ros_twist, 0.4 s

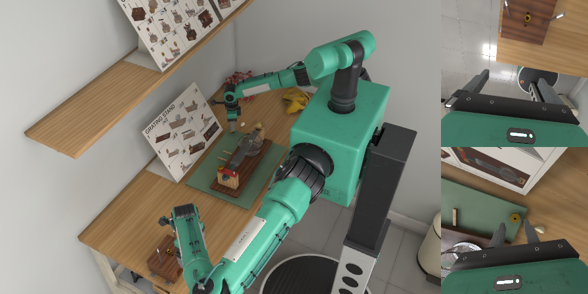R 668 -377 60, 0 0 -100, 52 -85 0, 40. L 379 405 201, -1 0 -100, 1 -100 0, 110. Base. Camera -179 1010 1483, 40 -60 -69, -86 -51 -6

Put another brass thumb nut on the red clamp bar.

right_twist: {linear: {x: 0.011, y: 0.003, z: -0.050}, angular: {x: 0.00, y: 0.00, z: 0.00}}
right_gripper: {position: 0.040}
left_twist: {linear: {x: 0.000, y: 0.000, z: 0.000}, angular: {x: 0.00, y: 0.00, z: 0.00}}
left_gripper: {position: 0.110}
cmd_vel: {linear: {x: 0.000, y: 0.000}, angular: {z: 0.000}}
